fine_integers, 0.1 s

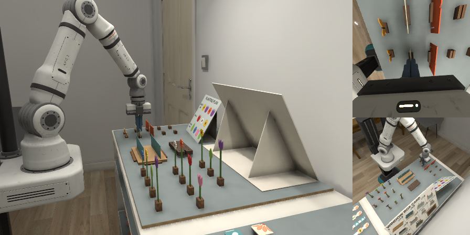R 440 219 51, 0 0 -100, 100 -8 0, 1. Camera 161 -956 359, 36 91 -21, 93 -37 -1
43977,21892,5146,-23111,-21267,44,84

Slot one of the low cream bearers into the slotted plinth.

43983,21739,6440,-23097,-21263,33,0
